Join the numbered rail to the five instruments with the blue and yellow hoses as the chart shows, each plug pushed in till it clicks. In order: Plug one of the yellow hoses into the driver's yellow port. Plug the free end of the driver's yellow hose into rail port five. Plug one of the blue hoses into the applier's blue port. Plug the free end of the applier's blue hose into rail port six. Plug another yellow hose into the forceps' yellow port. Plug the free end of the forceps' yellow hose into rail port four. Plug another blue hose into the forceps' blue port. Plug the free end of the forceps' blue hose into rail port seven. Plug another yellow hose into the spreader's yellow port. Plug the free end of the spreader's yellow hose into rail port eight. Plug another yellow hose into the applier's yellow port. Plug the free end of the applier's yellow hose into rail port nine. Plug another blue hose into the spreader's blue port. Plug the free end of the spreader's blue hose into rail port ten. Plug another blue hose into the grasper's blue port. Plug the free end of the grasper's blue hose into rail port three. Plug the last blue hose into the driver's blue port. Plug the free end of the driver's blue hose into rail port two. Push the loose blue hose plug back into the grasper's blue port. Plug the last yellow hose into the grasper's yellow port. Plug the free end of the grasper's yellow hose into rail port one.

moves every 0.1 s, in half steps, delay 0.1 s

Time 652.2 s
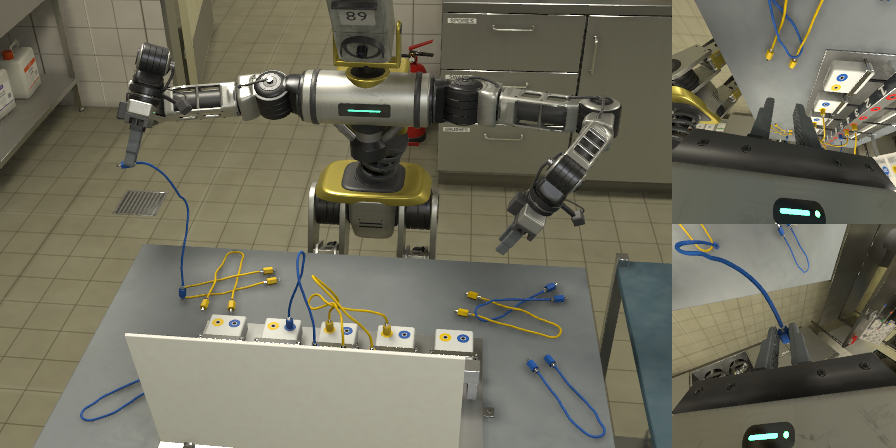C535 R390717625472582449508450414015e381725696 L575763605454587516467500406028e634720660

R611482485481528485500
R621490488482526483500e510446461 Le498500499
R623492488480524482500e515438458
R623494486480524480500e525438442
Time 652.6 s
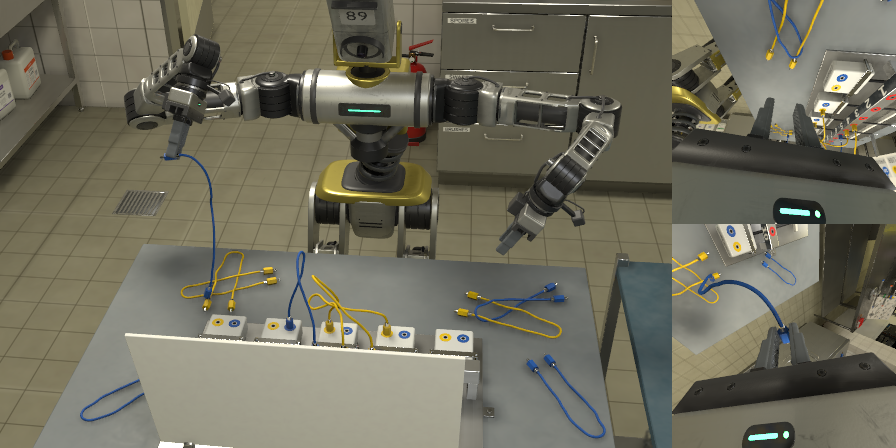C535 R416714623470577443485438423015e384715685 L575763605454587516467500405028e634720660

R624494484480524480500e536434431
R623494486480524480500e550428428
R623492488480524480500e561420431
R623492488481524479500e572408444
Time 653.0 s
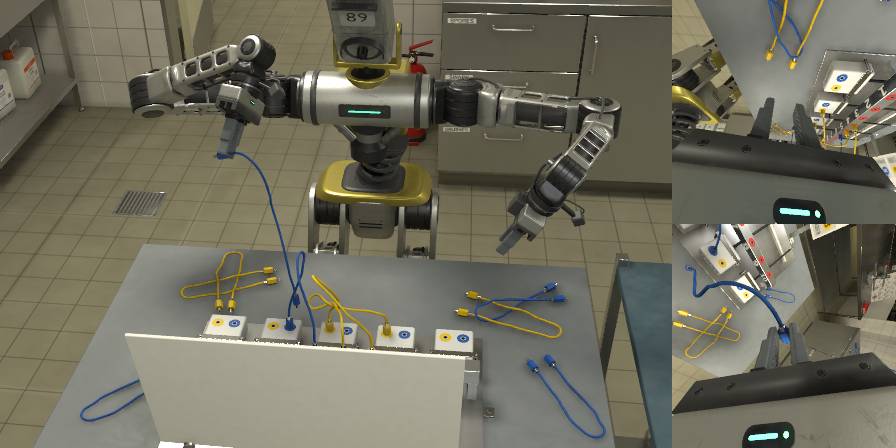C535 R443712620469572438463431438015e395699669 L575763605454587516467500405028e634721660

R623492488481524479500e583398459
R621492488479522478500e595396475
R621492488479522478500e608396491
R623492488481522477500e619400504
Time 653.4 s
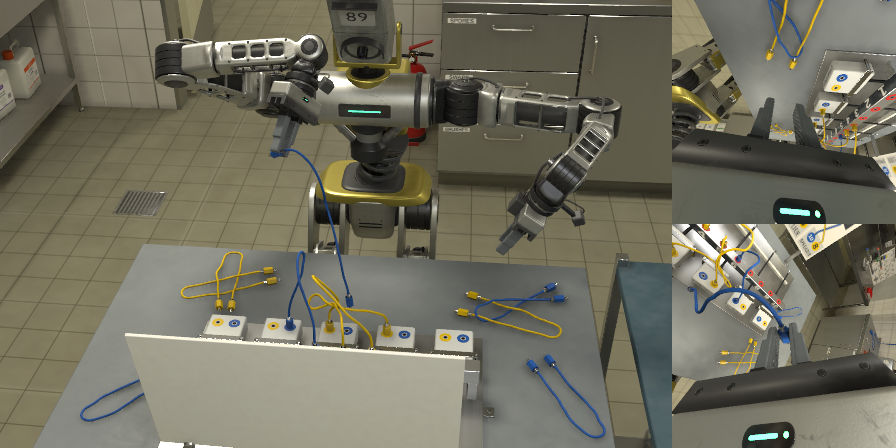C535 R470711617467567433443430458015e416676662 L575763605454587516467500405028e634721660

R623490486479522476500e625426497
R623490486479520476500e624460484
R621492486479518476500e621480480
R621492488479518476500e620490483
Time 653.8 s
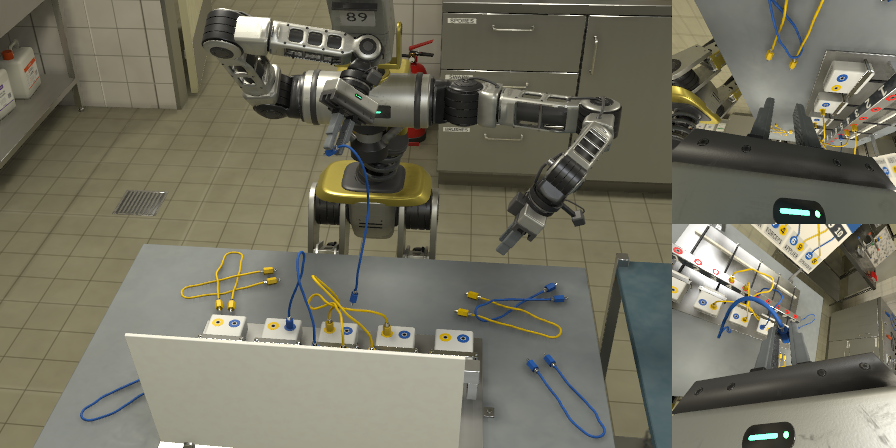C535 R497709614466562429426436479015e444664660 L575763605454587516467500405028e634721660

R617498489479518476500e616500491
R596516490479518476500
R568538493479518476500
R534568494478518474500
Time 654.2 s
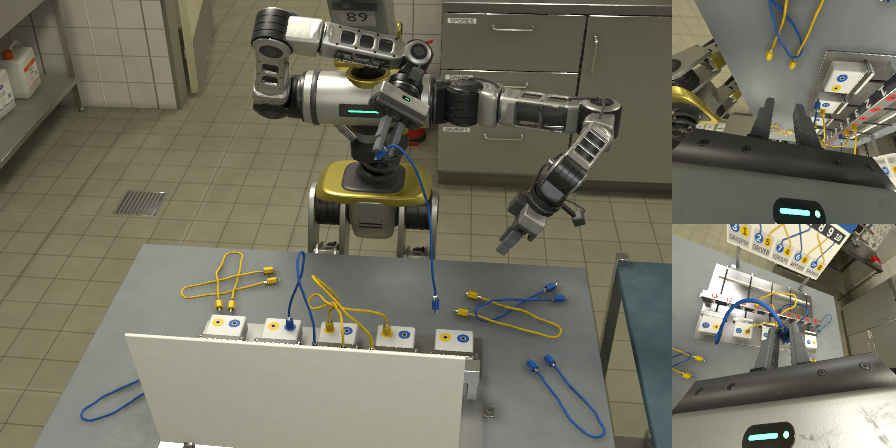C535 R518712612465556424415448501015e466666658 L576763605454587516467500405028e634721660

R507596498478516474500
R489612501480516474500
R483616502480518474500
R477616500480518474500e528552462
